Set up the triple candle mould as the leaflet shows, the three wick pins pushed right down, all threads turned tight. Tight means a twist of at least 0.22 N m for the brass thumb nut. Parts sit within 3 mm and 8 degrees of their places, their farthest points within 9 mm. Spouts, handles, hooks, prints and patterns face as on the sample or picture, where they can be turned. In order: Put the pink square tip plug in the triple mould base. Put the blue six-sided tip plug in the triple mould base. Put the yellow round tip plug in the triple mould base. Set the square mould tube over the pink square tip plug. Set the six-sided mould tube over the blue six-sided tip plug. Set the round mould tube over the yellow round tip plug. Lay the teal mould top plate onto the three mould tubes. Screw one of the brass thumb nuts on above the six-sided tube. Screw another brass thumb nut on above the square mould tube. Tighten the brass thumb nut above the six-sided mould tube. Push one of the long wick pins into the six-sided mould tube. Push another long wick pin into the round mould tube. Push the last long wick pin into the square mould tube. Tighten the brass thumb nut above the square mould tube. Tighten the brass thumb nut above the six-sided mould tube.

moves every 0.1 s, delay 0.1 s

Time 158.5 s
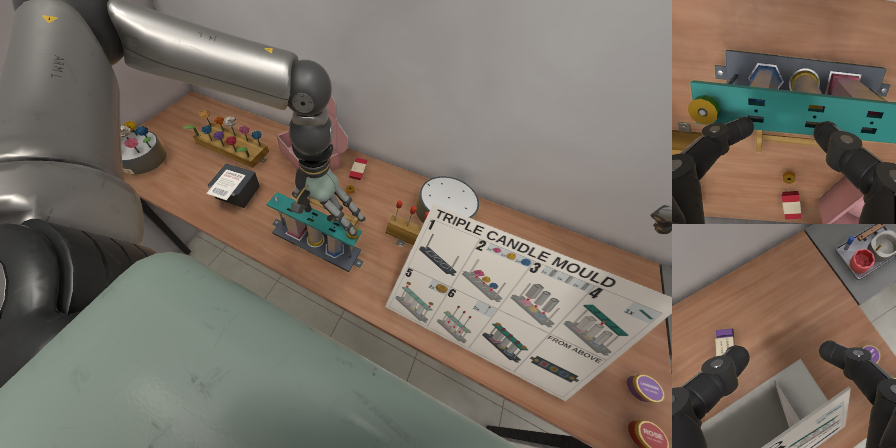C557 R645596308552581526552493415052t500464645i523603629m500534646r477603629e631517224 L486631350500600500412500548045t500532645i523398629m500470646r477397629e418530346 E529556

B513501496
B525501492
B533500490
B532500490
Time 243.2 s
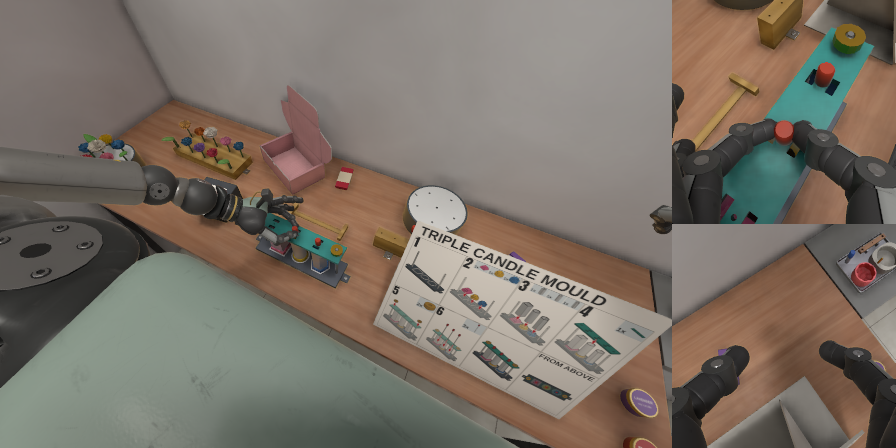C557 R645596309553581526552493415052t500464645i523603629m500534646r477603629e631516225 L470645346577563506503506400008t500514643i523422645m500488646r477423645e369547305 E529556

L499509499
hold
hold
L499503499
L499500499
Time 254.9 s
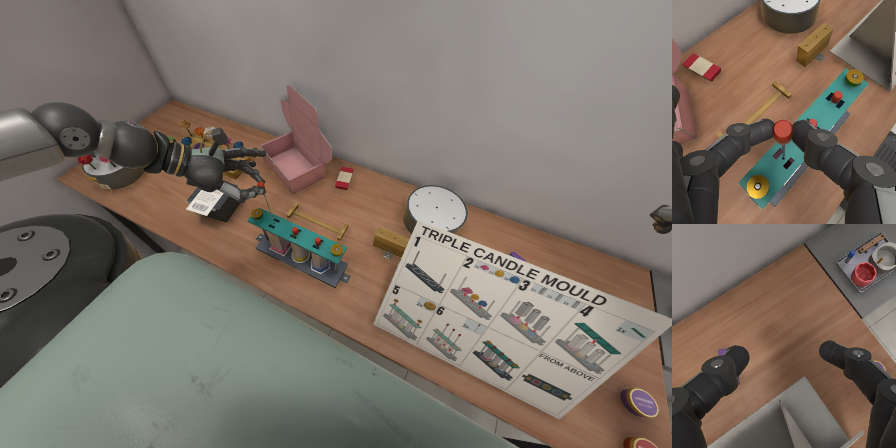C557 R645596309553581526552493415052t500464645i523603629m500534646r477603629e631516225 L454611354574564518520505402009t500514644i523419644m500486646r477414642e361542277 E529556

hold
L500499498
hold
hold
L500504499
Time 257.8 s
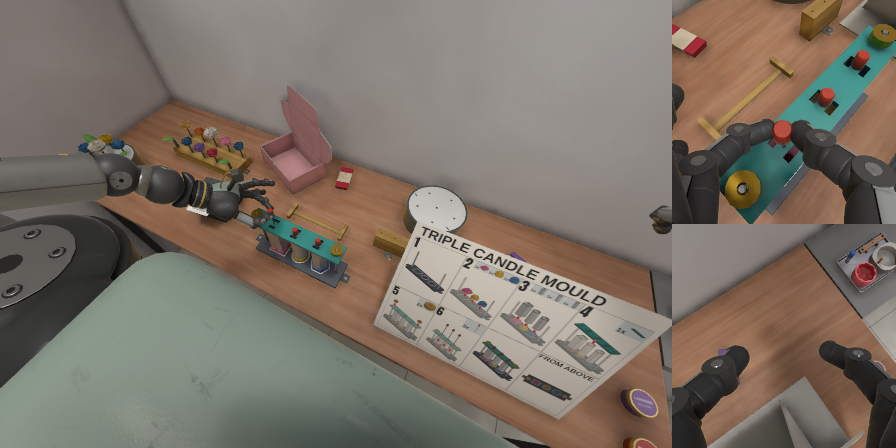C557 R645597309553581526552493415052t500464645i523603629m500534646r477603629e631516225 L454636353574565518520505402008t500513644i523422645m500487646r477418644e363545288 E529556

L500506498
L500514498
L501517498
L500517498
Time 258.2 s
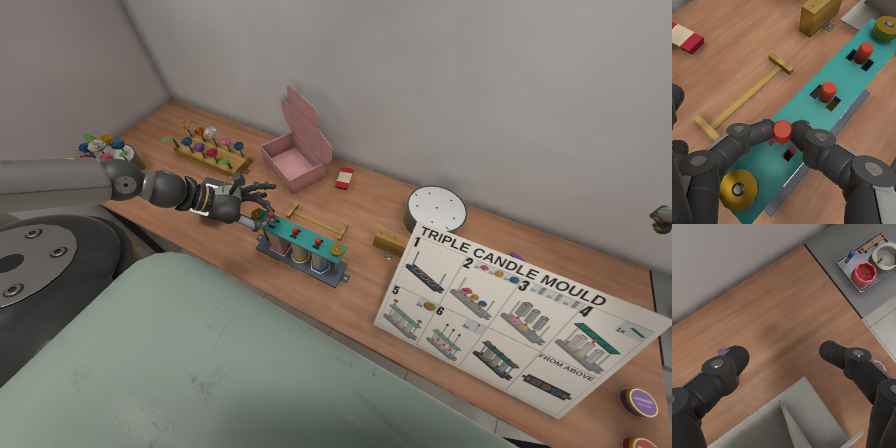C557 R645597309553581526552493415052t500464645i523603629m500534646r477603629e631516225 L455641353574564518520505402008t500513644i523422645m500487646r477418644e364546291 E529556

L500514498
L500510499
L500509499
L499510498
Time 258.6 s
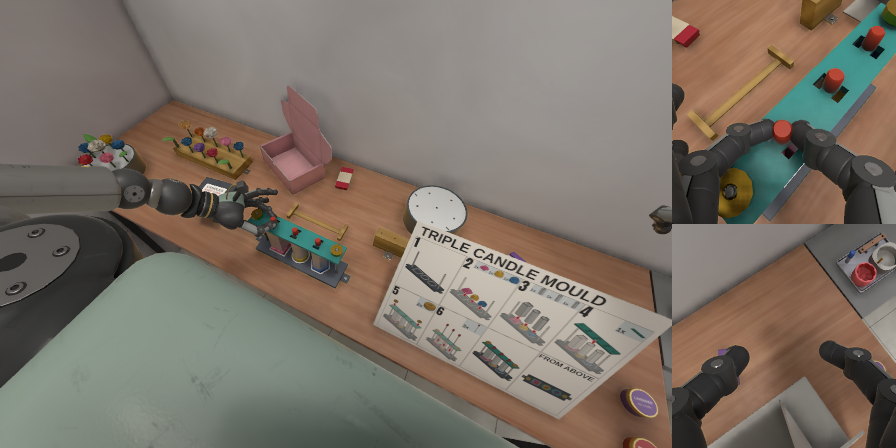C557 R645597309553581526552493415052t500464645i523603629m500534646r477603629e631516225 L455646353574564518520505402008t500513644i523422645m500487646r477418644e365547295 E529556

L499508499
hold
hold
L499503499e500505498
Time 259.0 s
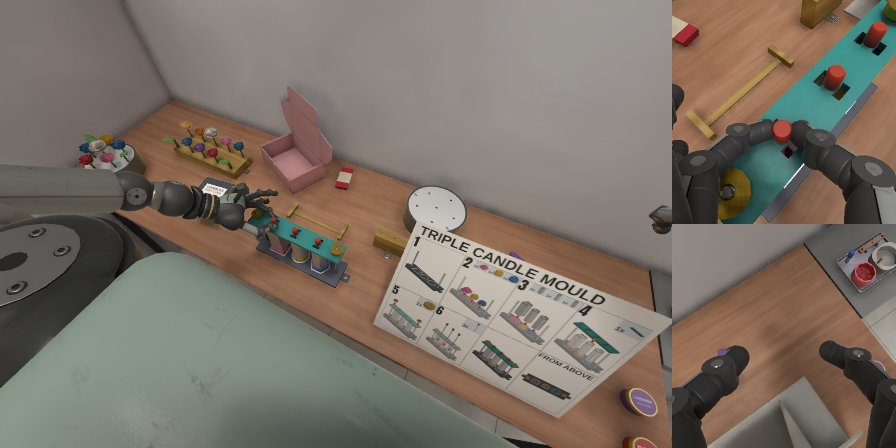C557 R645597309553581526552493415052t500464645i523603629m500534646r477603629e631517226 L455646353575564519520506402008t500512644i523422645m500487645r477418644e365547296 E529556

L499500499e499503496
hold
Lt500472483m500542471r500501500
L499500498
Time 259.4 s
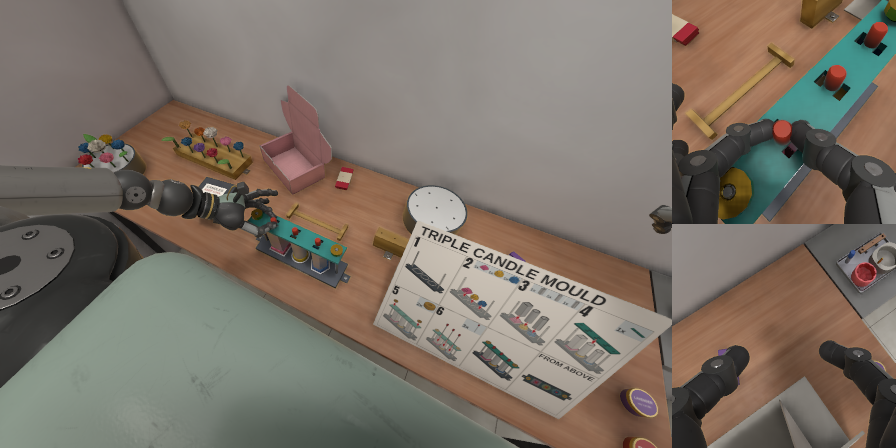C557 R645597309553581526552493415052t500464645i523603629m500534646r477603629e631516225 L455646353574564518520505402008t500512644i523422645m500487646r477419644e365547294 E529556

hold
Lt500478488m500534480r500501500
Lt500492497m500513495
Lt500501500m500500501r500499500
Lm500499500r500499500
Lt500501500
Lm500500499
Lt500503499m500498499
Lt500508500i500492496m500494500r500493496
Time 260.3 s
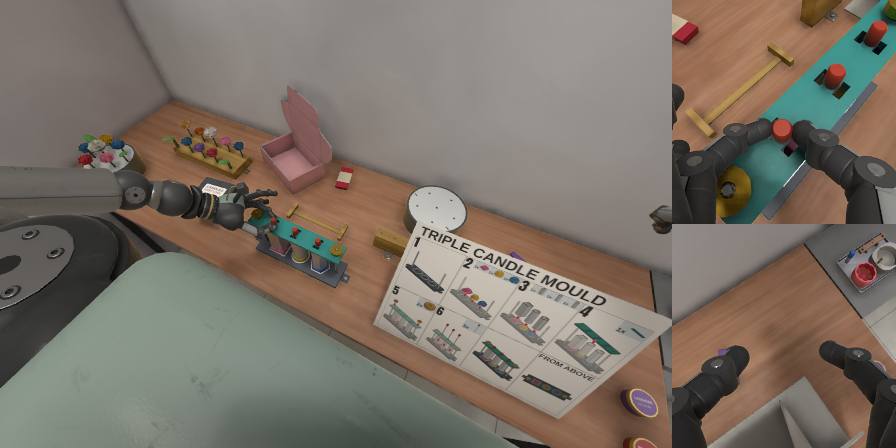C557 R645597309553581526552493415052t500464645i523603629m500534646r477603629e631516225 L454646353574564518520505402013t500515644i523422645m500484646r477419644e365547294 E529556

Lt500511500i500486492m500492500r500487492
Lt500508501i500486492m500495501r500487491
Lt500504501i500487492r500488491
Li500490493r500490492
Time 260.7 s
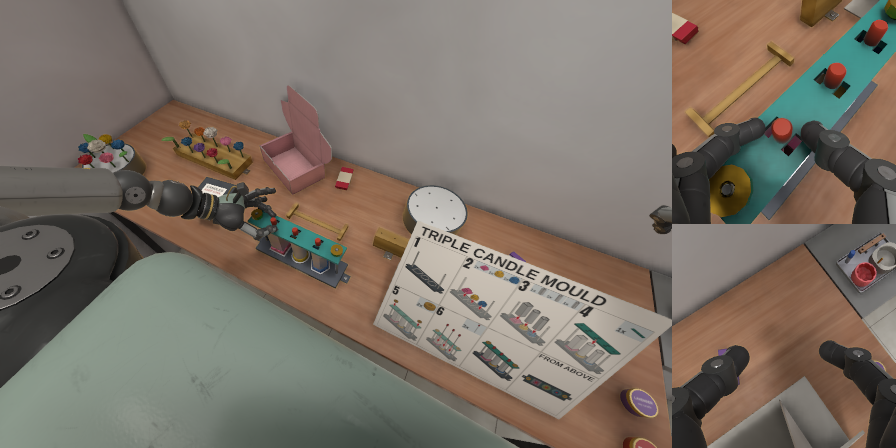C557 R645597309553581526552493415052t500464645i523603629m500534646r477603629e631516225 L454646353574565518520505402029t500524644i523409638m500477646r477407637e365547294 E529556

L501498499i500491493
L500489499i500493495r500495496
L500480499
L500476499
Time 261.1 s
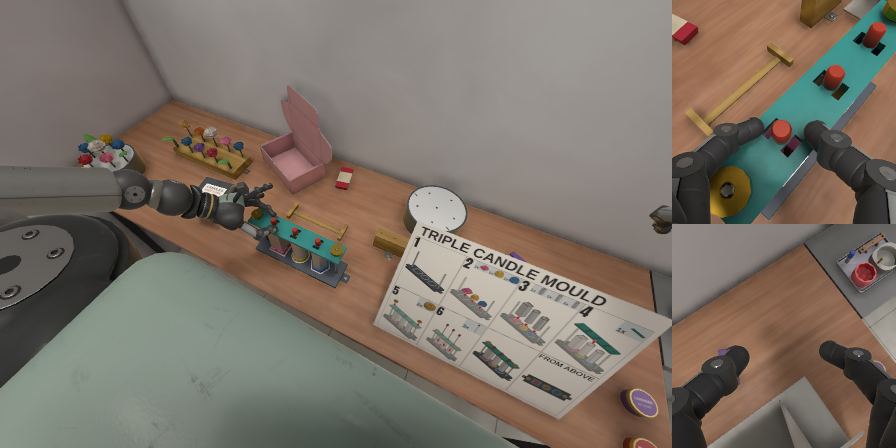C557 R645597309553581526552493415052t500464645i523603629m500534646r477603629e631516225 L454643353574565518520505402029t500524645i523399630m500477647r477399630e364546291 E529556

L500478498
L500485499
hold
hold
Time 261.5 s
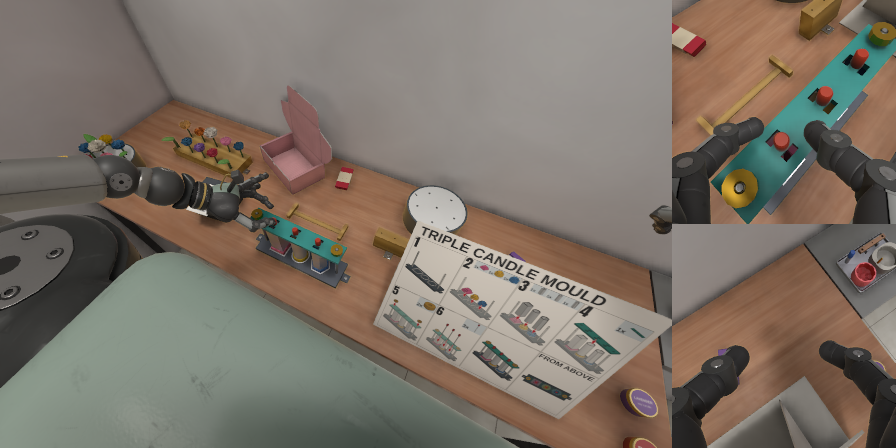C557 R645597309553581526552493415052t500464645i523603629m500534646r477603629e631516225 L454636353574565518520505402029t500524645i523398629m500477647r477398629e363545288 E529556

hold
hold
hold
L499499500500501503500t500503500m500497500
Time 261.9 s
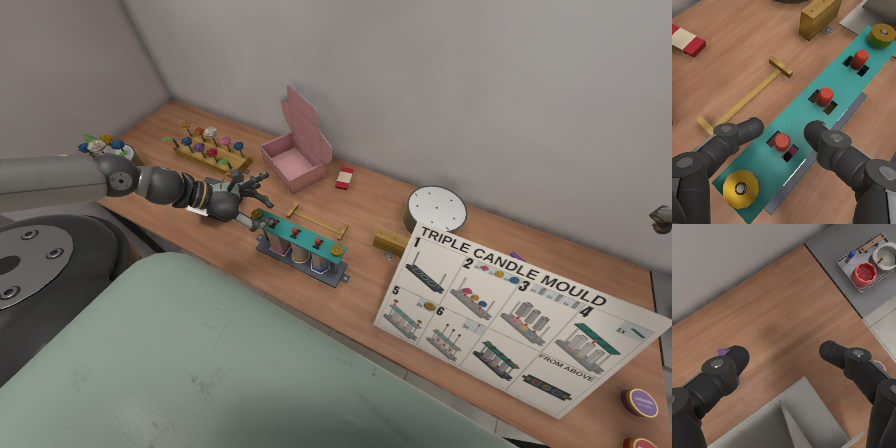C557 R645597309553581526552493415052t500464645i523603629m500534646r477603629e631516225 L454636353574565518520505402029t500524645i523398629m500477647r477398629e363545287 E529556

L498499501499502507500t500507500m500493500
L497500502499503511500t500507500m500493500
L496500503499504514500
L495499504498505516500
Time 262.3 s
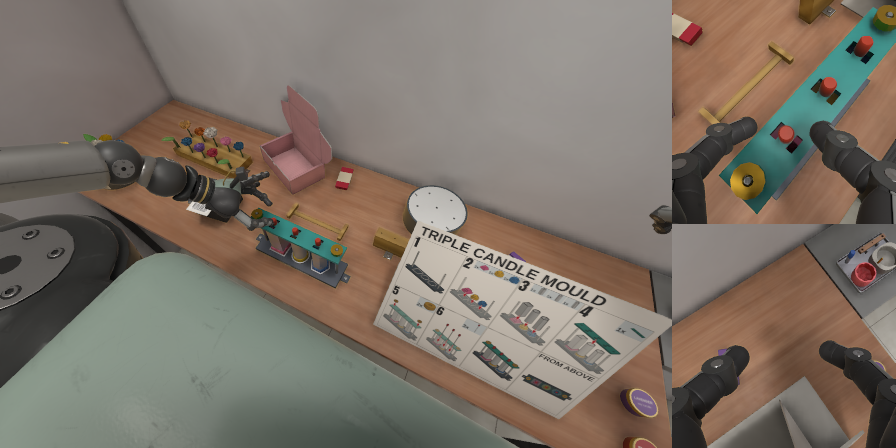C557 R645597309553581526552493415052t500464645i523603629m500534646r477603629e631516225 L453637354565575514515506401042t500530645i523398629m500471647r477398629e364545291 E529556

L494499504498505517500
L494500504498505518500
L494500504498505518500
L494500504498505518500
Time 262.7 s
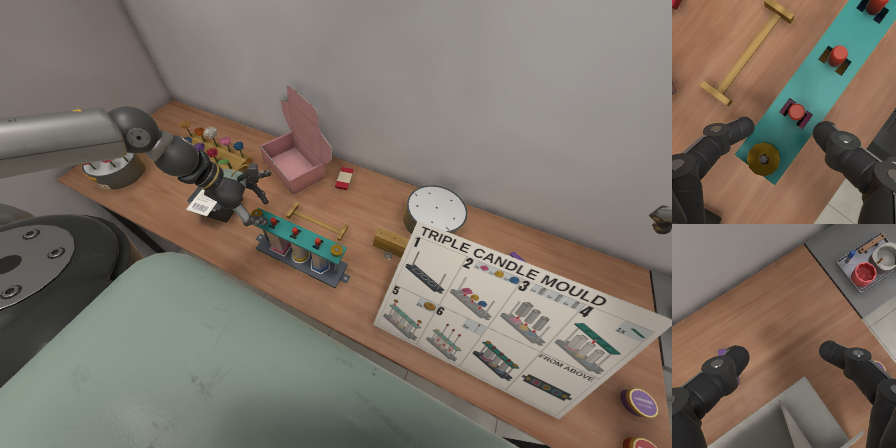C557 R645597309553581526552493415052t500464645i523603629m500534646r477603629e631516225 L449637356544589508505506400044t500531645i523398629m500470647r477398629e367546301 E529556

L495500504498505518500
L495500504498506518500
L495500503498506518500
L495501503498505517500
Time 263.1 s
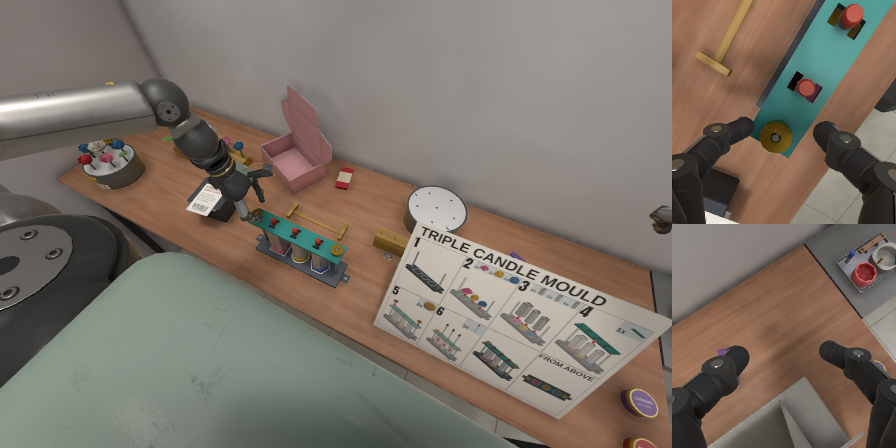C557 R645597309553581526552493415052t500464645i523603629m500534646r477603629e631516225 L446638358520598502495503400044t500531645i523398629m500470647r477398629e374547314 E529556

L495501503498504515500
L496500502499504512500
L497499501499503509500
hold
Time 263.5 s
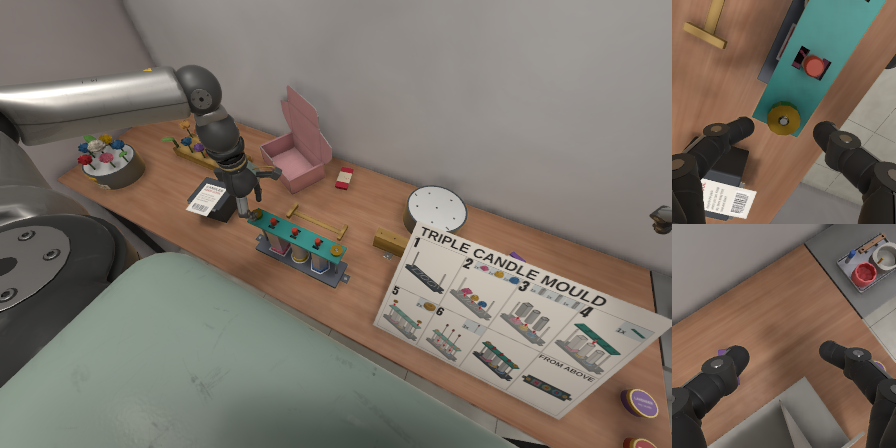C557 R645597308553581526552493415052t500464645i523603629m500534646r477603629e631516224 L444638359502600500489500401044t500532645i523398629m500470647r477398629e382549323 E529556

L500500499500500502500
hold
hold
L499506499500501500500
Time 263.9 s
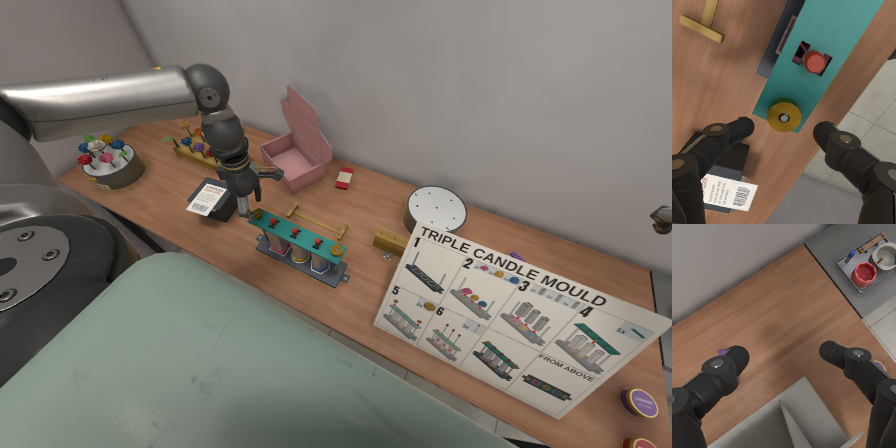C557 R645597308553581526552493415052t500464645i523603629m500534646r477603629e631516224 L444638360500600500489500401044t500532645i523398629m500470647r477398629e383549324 E529556

L497513499
L498515499
L499513499
L500508499
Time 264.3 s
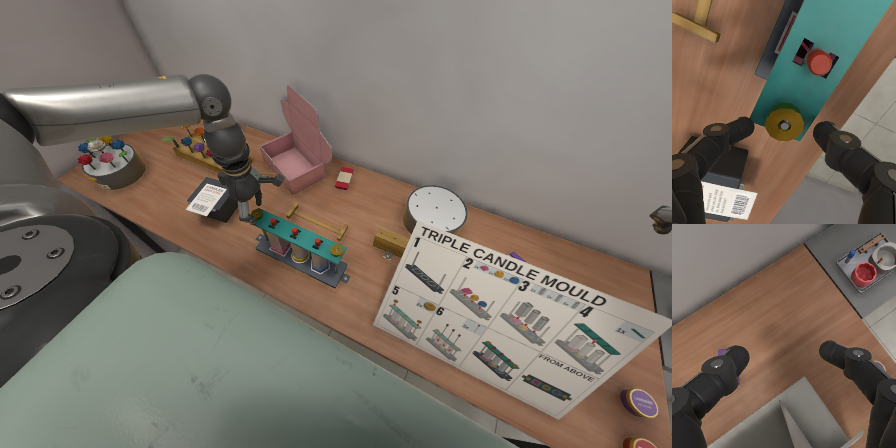C557 R645597308553581526552493415052t500464645i523603629m500534646r477603629e631516224 L443644360500600500488500401044t500532645i523398629m500470647r477398629e383550324 E529556

hold
hold
L500499498
Lt500498500m500502500
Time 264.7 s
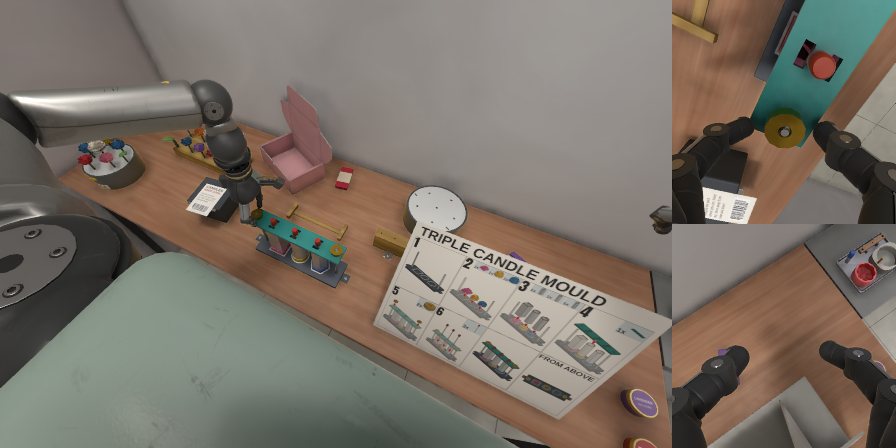C557 R645597308553581526552493415052t500464645i523603629m500534646r477603629e631516224 L443645360500600500488500401044t500532645i523398629m500470647r477398629e383551324 E529556

Lt500495500m500505500
L501500499m500505500
Lt500495500m500505500
Lt500495500m500505500
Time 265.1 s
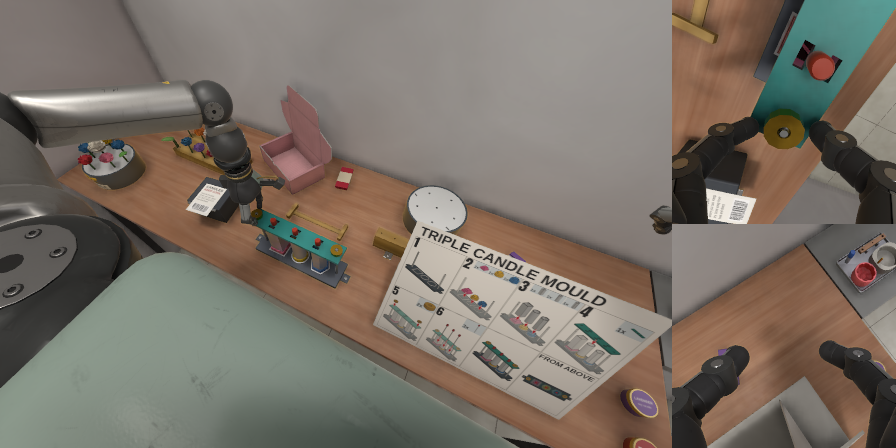C557 R645597308553581526552493415052t500464645i523603629m500534646r477603629e631516224 L443645359500600500488500401035t500527645i523398629m500475647r477398629e383551325 E529556

Lt500495500m500505500
Lt500495500m500505500
Lt500497500m500506500
Lt500493498i500501501m500511497r500501501
Lt500483493i500505504m500526488r500505504
L500499499500504500500t500473487i500506505m500539478r500506505
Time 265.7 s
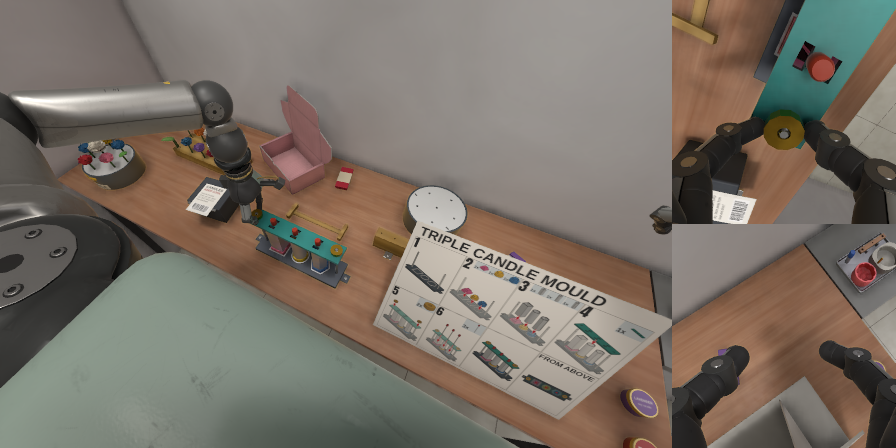C557 R645597308553581526552493415052t500464645i523603629m500534646r477603629e631516224 L443645359500600500488500401026t500523645i523398630m500479647r477398630e383551325 E529556

L499499498500523500500t500471486i500506505m500541476r500506505
L499499498501539500500t500471486i500506505m500542475r500506505
L500498499501530500500t500470485i500506505m500543473r500507505
L500498499500512500500i500507505r500507505
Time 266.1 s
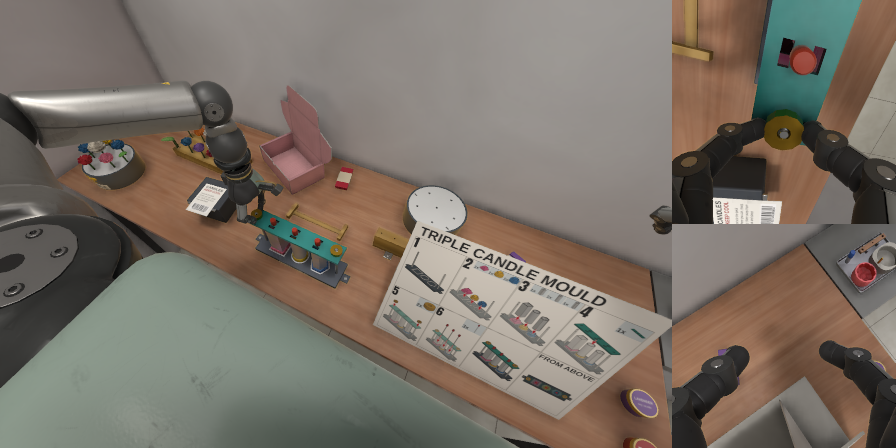C557 R645597308553581526552493415052t500464645i523603629m500534646r477603629e631516224 L443646359500600500454500411023t500521644i523405636m500480646r477405636e383551324 E529556

Li500506504r500507504
Li500503502r500507504
Li500504502r500507504
Li500504502r500507504
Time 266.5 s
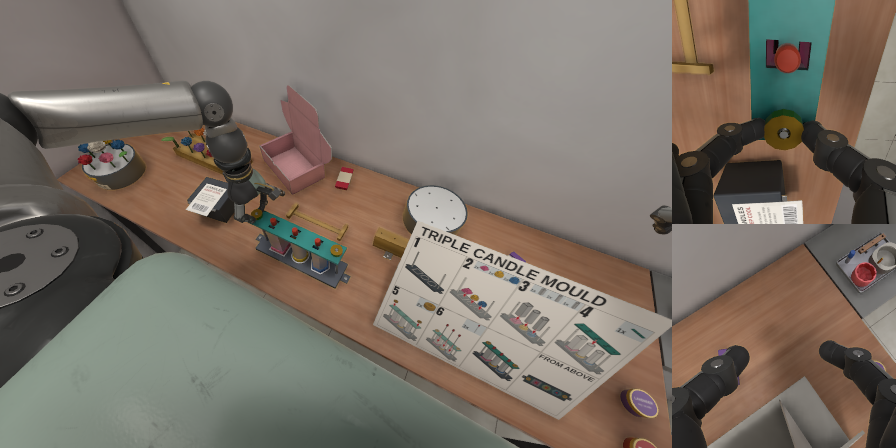C557 R645597308553581526552493415052t500464645i523603629m500534646r477603629e631516224 L443645359500600500451500413023t500521644i523411640m500480646r477414641e383551324 E529556

Lr500507503
L500498499i500504502
Li500504502r500503501
hold
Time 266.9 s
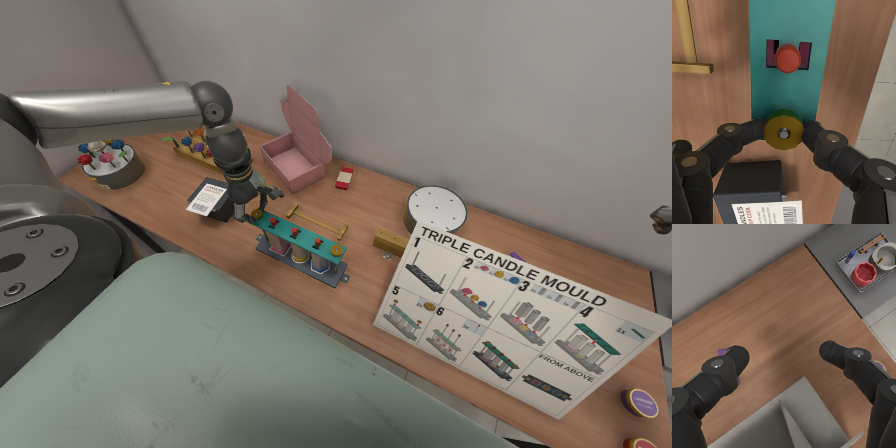C557 R645597308553581526552493415052t500464645i523603629m500534646r477603629e631516224 L443645359500600500451500413023t500521644i523418643m500480646r477422645e383551324 E529556

Li500504502
hold
Lt500485494i500501500m500524490
Lt500499500i500498499m500501500
Lt500501500m500499500
L500498499
Lt500500499
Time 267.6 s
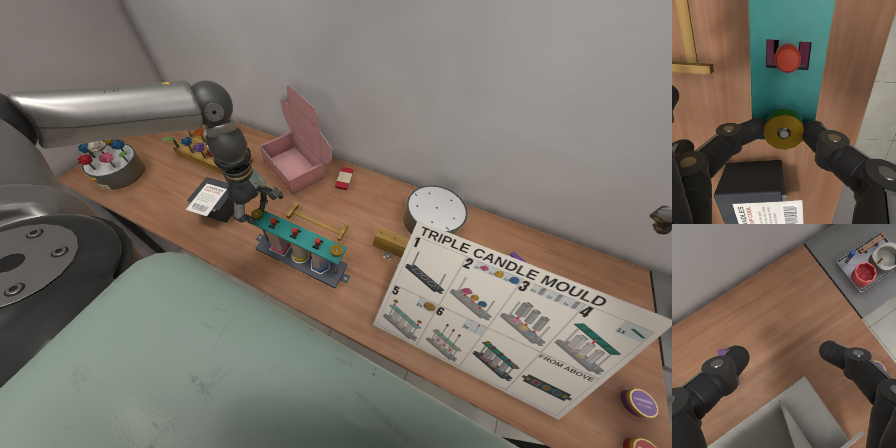C557 R645597308553581526552493415052t500464645i523603629m500534646r477603629e631516224 L443645359500600500450500413027t500523645i523418643m500478647r477422645e383551324 E529556

Lt500500499m500500499
Lt500504500i500499499m500496500r500498499
Lt500509500i500489494m500491500r500488494
Lt500510500i500487492r500483491
